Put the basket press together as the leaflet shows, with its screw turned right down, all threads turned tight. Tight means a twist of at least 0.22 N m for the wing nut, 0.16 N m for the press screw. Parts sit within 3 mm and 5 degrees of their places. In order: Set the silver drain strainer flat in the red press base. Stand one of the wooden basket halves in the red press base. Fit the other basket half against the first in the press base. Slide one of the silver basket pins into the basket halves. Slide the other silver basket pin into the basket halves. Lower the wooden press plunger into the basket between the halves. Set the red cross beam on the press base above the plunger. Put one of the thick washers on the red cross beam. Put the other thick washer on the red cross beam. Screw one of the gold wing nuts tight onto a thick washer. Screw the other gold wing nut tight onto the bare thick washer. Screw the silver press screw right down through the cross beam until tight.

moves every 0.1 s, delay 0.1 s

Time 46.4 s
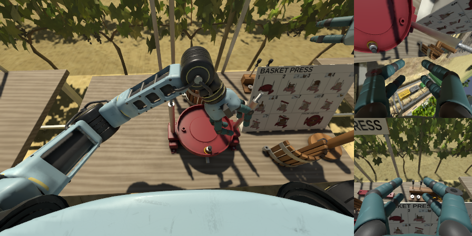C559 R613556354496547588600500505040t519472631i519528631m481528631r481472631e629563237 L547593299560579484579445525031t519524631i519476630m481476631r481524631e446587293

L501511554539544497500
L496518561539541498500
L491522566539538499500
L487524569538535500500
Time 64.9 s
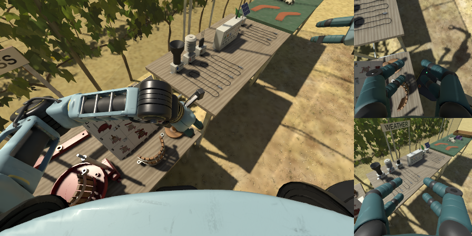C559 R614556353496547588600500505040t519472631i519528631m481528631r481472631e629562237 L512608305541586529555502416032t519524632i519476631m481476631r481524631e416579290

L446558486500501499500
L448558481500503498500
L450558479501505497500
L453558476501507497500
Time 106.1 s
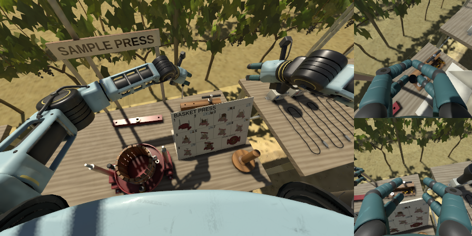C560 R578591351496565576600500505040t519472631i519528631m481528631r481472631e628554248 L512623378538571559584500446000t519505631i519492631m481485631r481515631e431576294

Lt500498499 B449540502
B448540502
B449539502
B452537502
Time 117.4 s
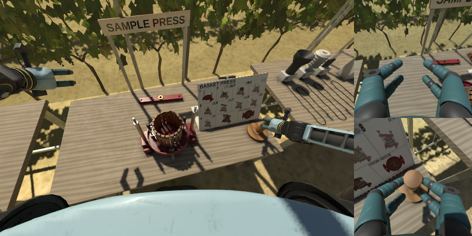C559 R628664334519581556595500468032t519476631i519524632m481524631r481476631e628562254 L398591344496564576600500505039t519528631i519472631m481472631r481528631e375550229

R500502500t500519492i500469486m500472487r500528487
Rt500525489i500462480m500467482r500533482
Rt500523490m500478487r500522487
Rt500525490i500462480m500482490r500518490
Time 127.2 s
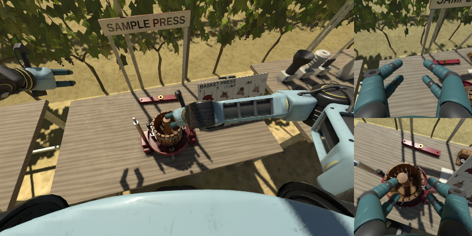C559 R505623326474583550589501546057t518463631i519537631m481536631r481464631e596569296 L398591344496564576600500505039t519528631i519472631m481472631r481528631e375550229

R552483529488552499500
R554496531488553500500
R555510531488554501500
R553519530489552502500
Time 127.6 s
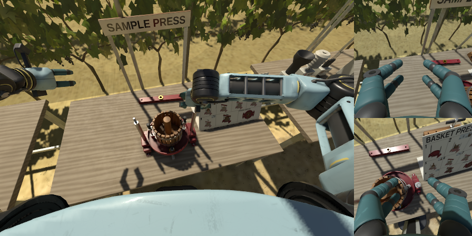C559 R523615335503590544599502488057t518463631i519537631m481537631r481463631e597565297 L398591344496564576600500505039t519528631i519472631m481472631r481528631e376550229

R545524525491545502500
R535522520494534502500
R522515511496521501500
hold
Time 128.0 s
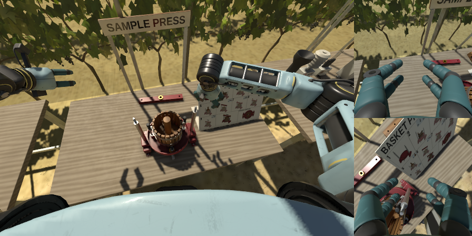C559 R537622344519594528581500442057t518463631i519537631m481537631r481463631e596568296 L398591344496564576600500505039t519528631i519472631m481472631r481528631e375550229

R504502500500503500500
hold
hold
hold
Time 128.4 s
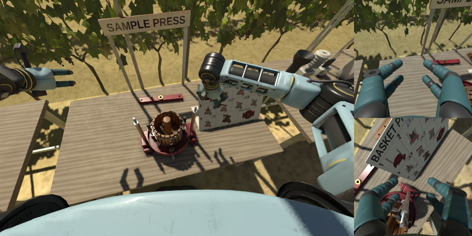C559 R541624346522595523573500431057t518463631i519537631m481537631r481463631e596569296 L398591344496564576600500505039t519528631i519472631m481472631r481528631e375550229

R501499499 B502499506
B505498516
B509497528
B513496539
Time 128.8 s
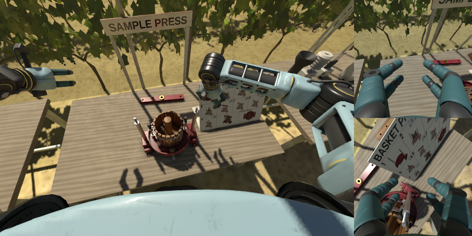C559 R541624346522595523573500432057t518463631i519537631m481537631r481463631e596569296 L398591344496564576600500505039t519528631i519472631m481472631r481528631e375550229

B517495550
B520495559
B523494567
B525493573
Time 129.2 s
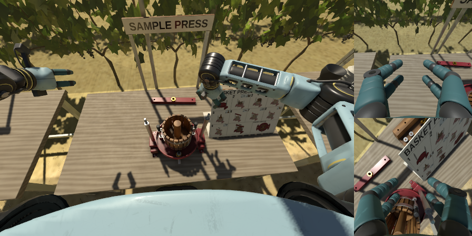C559 R541624346522595523573500432057t518463631i519537631m481537631r481463631e596569296 L398591344496564576600500505039t519528631i519472631m481472631r481528631e375550229

B526493577
B527493579
B527493580
B527493580
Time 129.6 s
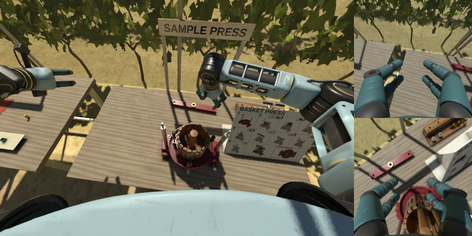C559 R541624346522595523573500431057t518463631i519537631m481537631r481463631e596569296 L398591344496564576600500505039t519528631i519472631m481472631r481528631e375550229

B526493577
B524494573
B522494566
B520495559
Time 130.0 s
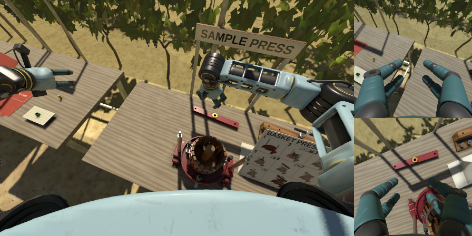C559 R541624346522595523573500431057t518463631i519537631m481537631r481463631e596569295 L398591343496564576600500505039t519528631i519472631m481472631r481528631e375550228

B517495549
B513496539
B509497528
B505498517
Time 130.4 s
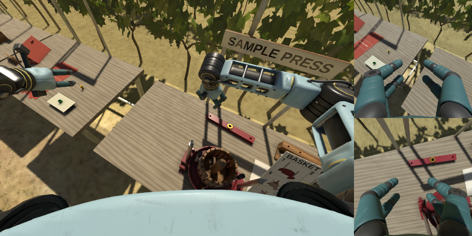C559 R541624346522595523573499431057t518463631i519537631m481537631r481463631e596569297 L398591343496564576600500505039t519528631i519472631m481472631r481528631e376550227

hold
hold
hold
hold
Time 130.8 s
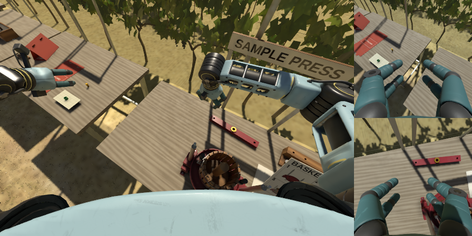C559 R541624346522595523573500432057t518463631i519537631m481537631r481463631e596569296 L398591343496564576600500505039t519528631i519472631m481472631r481528631e375550229

hold
R509509499500507502500
R518520498500515504500
R531534497500525506500
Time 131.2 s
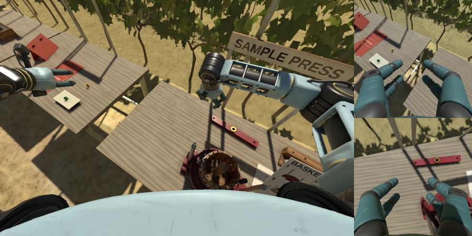C559 R542625346522595523572500430057t518463631i519537631m481537631r481463631e597569295 L398591344496564576600500505039t519528631i519472631m481472631r481528631e376550229

R540545496500532508500
R547553496499538509500
R550556496499541510500
R550556496499541510500
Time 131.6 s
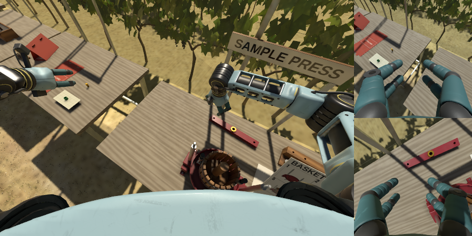C559 R554639345520597514543504410057t518463631i519537631m481537631r481463631e602575290 L398591344496564576600500505039t519528631i519472631m481472631r481528631e375550229

R550556495500541510500
R550556494500541510500
R550556495500541509500
R550555495500540509500
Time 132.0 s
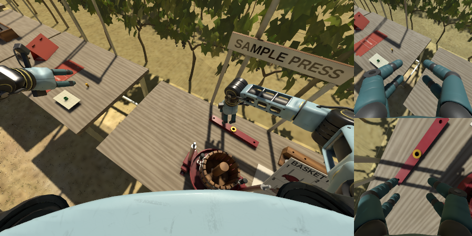C559 R571659344513599504494505400057t518463631i519537631m481537631r481463631e607581282 L398591344496564576600500505039t519528631i519472631m481472631r481528631e375550229

R547553496500539509500
R540544496501532508500
R530533497501524506500
R517518497501514503500
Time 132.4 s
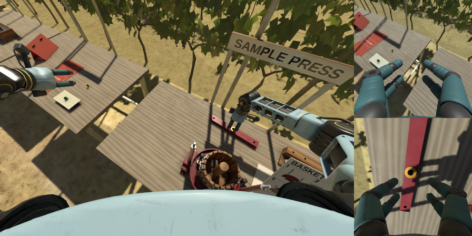C559 R587678342503600500449501414057t518463631i519537631m481537631r481463631e607587278 L398591344496564576600500505039t519528631i519472631m481472631r481528631e375550229

hold
hold
hold
hold
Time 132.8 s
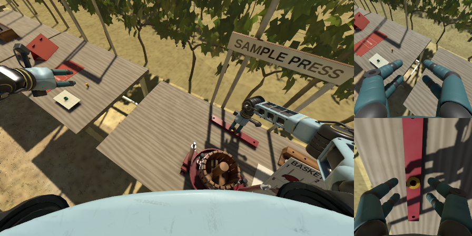C559 R591683342500600500439500421057t518463631i519537631m481537631r481463631e606588277 L398591344496564576600500505039t519528631i519472631m481472631r481528631e375550229

hold
hold
R499500500
hold
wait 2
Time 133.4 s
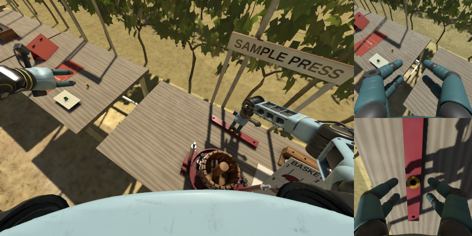C559 R591683342500600500439500421057t518463631i519537631m481537631r481463631e606588278 L398591344496564576600500505039t519528631i519472631m481472631r481528631e375550229

R500509498
R499518498
R499524498
R499524499500500500500t500505500i500495500m500495500r500505500
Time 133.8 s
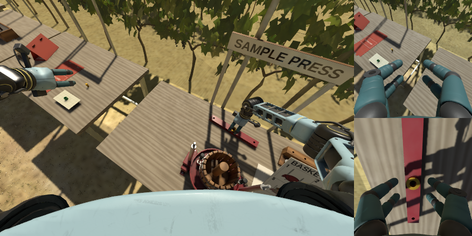C559 R591685342500600500439500421057t518463631i519537631m481537631r481463631e605590278 L398591344496564576600500505039t519528631i519472631m481472631r481528631e375550229

R500522499
R500519498t500505500i500495500m500495500r500505500
R500512498t500505500i500495500m500495500r500505500
Rt500505500i500495500m500495500r500505500
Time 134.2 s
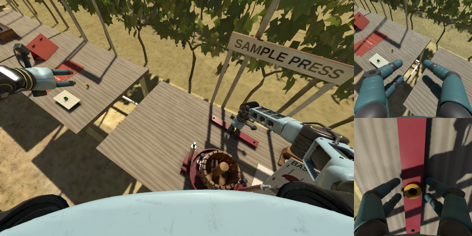C559 R590694342500600500439500421048t518468631i519533631m481533631r481468631e599594280 L398591344496564576600500505039t519528631i519472631m481472631r481528631e375550229

Rt500505500i500495500m500495500r500505500
Rt500502500i500495500m500495500r500505500
Rt500499500i500495500m500495500r500501500
R500499499t500499500i500495500m500495500
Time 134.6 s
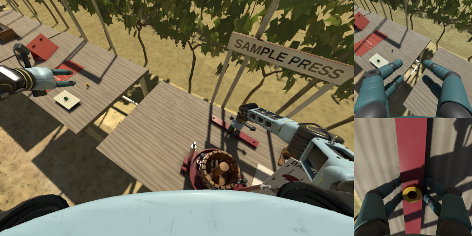C559 R590695341500600500439500421039t518472631i519527631m481527631r481472631e598595280 L398591344496564576600500505039t519528631i519472631m481472631r481528631e375550229

Rt500501500i500499500m500499500r500501500
Rt500512497i500485495m500485495r500517495
Rt500522493i500471488m500471488r500532488
Rt500528489i500461479m500461480r500541480
Rt500526490r500539481
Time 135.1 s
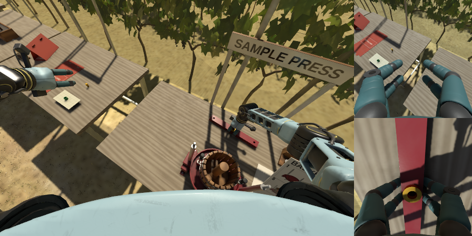C559 R590695342500600500439500421035t518473631i519524631m481524631r481473631e598595280 L398591344496564576600500505039t519528631i519472631m481472631r481528631e375550229

hold
hold
Ri500462480
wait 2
R500487499
R497476498
R485462495500501500500
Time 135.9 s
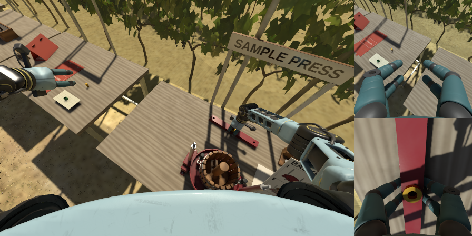C559 R590695341500600500439500421033t518474630i519524631m481524631r481474631e598594280 L398591344496564576600500505039t519528631i519472631m481472631r481528631e375550229

R470453490
R458451487500501500500
R453454486500501500500
R459463488
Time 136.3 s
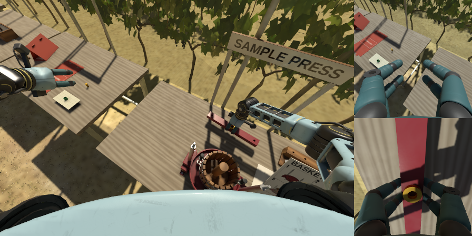C559 R582681339500600500438500422033t518474630i519524631m481524631r481474631e606588277 L398591343496564576600500505039t519528631i519472631m481472631r481528631e375550228

R468473491
R482483495499501501500
R492491498
hold
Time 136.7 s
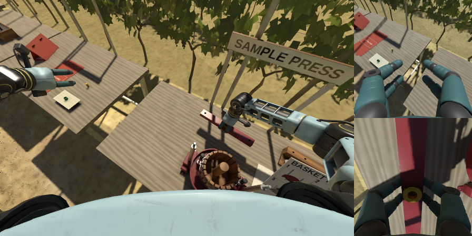C559 R570672336500600500437500422033t518474630i519524631m481524631r481474631e609586277 L398591344496564576600500505039t519528631i519472631m481472631r481528631e375550229

R499498499500500500500
hold
hold
R500496498 L500499498
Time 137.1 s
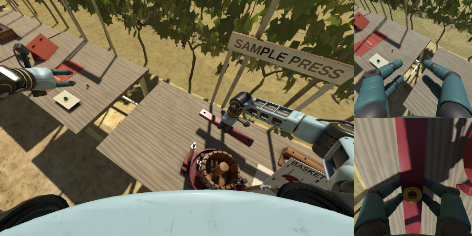C559 R570671336500600499437500422033t518474630i519524631m481524631r481474631e608586277 L398591343496564576600500505039t519528631i519472631m481472631r481528631e375550229

R500491499e501491502 L500494498e500496502
R500483499e501483502 L500485498e500487502
R500474499e501476502 L500477498e500480502
R500471498e501474500 L500473498e500477502
